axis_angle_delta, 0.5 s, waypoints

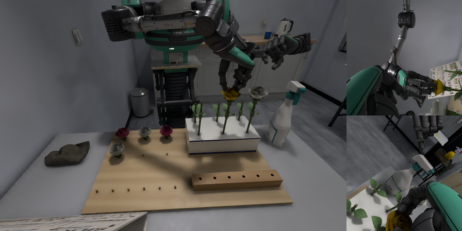R 490 131 1061, 1 1 -100, -20 98 1, 27, tips 15 27 123, 23 67 125, 7 70 124, -10 40 59, -21 40 53. L 421 293 1109, 73 -52 -45, 25 81 -53, 10, tips 15 -29 124, 15 -65 125, 6 -43 74, -10 -40 66, -22 -39 59. Base. Camera 961 -97 1272, -84 6 -54, 9 100 -3

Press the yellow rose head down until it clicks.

right position: 0.1 -0.1 -1.0; rotation: -0.74 0.67 -0.04 0.5; gripper: 3.2; thumb: -0.1 -0.4 0.1; index: 0.1 0.3 0.1; middle: 0.0 -0.1 0.0; ring: 0.0 0.0 0.3; little: 0.0 0.0 0.3
left position: 0.1 0.0 -0.1; rotation: -0.24 0.97 -0.08 0.1; gripper: 1.0; thumb: 0.0 0.0 0.0; index: 0.0 0.0 0.0; middle: 0.0 0.0 0.0; ring: 0.0 0.0 0.0; little: 0.1 0.0 -0.1
base: 0.0 0.0 0.0
